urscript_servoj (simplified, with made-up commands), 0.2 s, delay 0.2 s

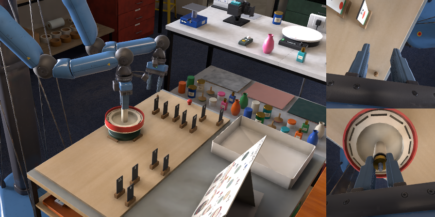R joints -38 32 75 0 -106 165, 504 120 157, 1 0 -100, 80 -59 1, 23. L joints 35 13 92 20 -110 76, 455 391 103, 9 -33 -94, -97 -26 0, 41. Torso joints 830. Base. Camera 1454 -960 1066, -48 69 -54, 80 60 6
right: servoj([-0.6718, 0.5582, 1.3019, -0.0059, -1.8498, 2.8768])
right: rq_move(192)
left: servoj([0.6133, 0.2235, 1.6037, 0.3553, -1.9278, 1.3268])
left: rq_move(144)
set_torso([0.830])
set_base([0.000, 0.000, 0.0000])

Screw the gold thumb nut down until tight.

right: servoj([-0.6704, 0.5581, 1.3001, -0.0022, -1.8474, 2.5925])
right: rq_move(157)
